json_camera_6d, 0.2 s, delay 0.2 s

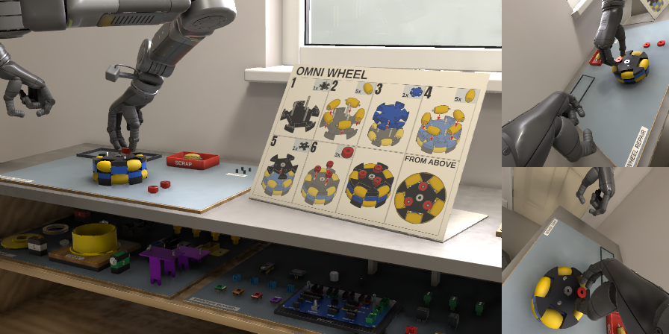R -281 -51 1482, 1 98 22, -73 -14 67, 27, tips 15 26 124, 24 68 125, 6 67 124, -10 42 57, -22 41 52. L -513 -113 1530, 0 98 22, -85 12 -51, 14, tips 17 -27 106, 17 -67 108, 6 -44 74, -10 -40 66, -21 -39 60. Base. Camera 361, -1 -98 -22
{"right": {"position": [-0.281, -0.051, 1.482], "rotation": [-0.685, 0.167, -0.709, -0.729, -0.142, 0.670], "gripper": 0.027, "thumb": [0.015, 0.026, 0.124], "index": [0.024, 0.068, 0.125], "middle": [0.006, 0.067, 0.124], "ring": [-0.010, 0.042, 0.057], "little": [-0.022, 0.041, 0.052]}, "left": {"position": [-0.513, -0.113, 1.530], "rotation": [0.526, 0.182, -0.831, -0.850, 0.118, -0.513], "gripper": 0.014, "thumb": [0.017, -0.027, 0.106], "index": [0.017, -0.067, 0.108], "middle": [0.006, -0.044, 0.074], "ring": [-0.010, -0.040, 0.066], "little": [-0.021, -0.039, 0.060]}, "base": [0.000, 0.000, 0.000]}

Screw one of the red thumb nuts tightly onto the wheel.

{"right": {"position": [-0.279, -0.053, 1.481], "rotation": [-0.098, 0.220, -0.971, -0.995, -0.008, 0.099], "gripper": 0.030, "thumb": [0.015, 0.024, 0.124], "index": [0.024, 0.070, 0.125], "middle": [0.006, 0.069, 0.125], "ring": [-0.010, 0.041, 0.066], "little": [-0.021, 0.039, 0.059]}, "left": {"position": [-0.512, -0.113, 1.530], "rotation": [0.526, 0.182, -0.831, -0.850, 0.118, -0.513], "gripper": 0.013, "thumb": [0.017, -0.027, 0.106], "index": [0.017, -0.067, 0.108], "middle": [0.006, -0.044, 0.074], "ring": [-0.010, -0.040, 0.066], "little": [-0.021, -0.039, 0.060]}, "base": [0.000, 0.000, 0.000]}
